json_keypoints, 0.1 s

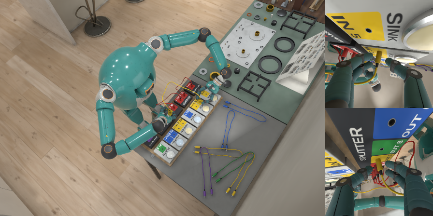R 348 -17 54, -26 71 -65, -96 -21 17, 28, tips 0 -23 146, 12 22 147, -12 22 146. L 462 171 53, -27 -77 -59, 96 -21 -16, 28, tips 0 23 146, 12 -21 146, -12 -22 146. Base. Camera 924 -509 1475, -39 30 -87, 77 62 -13
{"right": {"points": [379.3, -102.7, 131.7, 370.8, -12.1, 49.9, 324.3, -22.0, 57.9], "thumb": [0.0, -23.1, 145.6], "index": [11.5, 22.0, 146.6], "middle": [-11.5, 22.4, 146.4]}, "left": {"points": [494.2, 262.5, 122.8, 485.0, 165.6, 48.6, 438.9, 175.7, 56.5], "thumb": [0.0, 23.4, 145.7], "index": [11.5, -21.2, 146.0], "middle": [-11.5, -22.1, 146.2]}, "base": [0.0, 0.0, 0.000]}

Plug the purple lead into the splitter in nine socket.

{"right": {"points": [379.9, -104.1, 134.5, 371.5, -13.4, 52.7, 324.6, -23.4, 60.8], "thumb": [0.0, -23.6, 146.1], "index": [11.5, 22.8, 146.9], "middle": [-11.5, 22.9, 146.6]}, "left": {"points": [494.6, 264.2, 126.2, 485.5, 167.3, 51.9, 439.2, 177.5, 59.9], "thumb": [0.0, 23.3, 145.8], "index": [11.5, -21.1, 146.2], "middle": [-11.5, -21.3, 146.3]}, "base": [-0.1, 0.0, 0.000]}
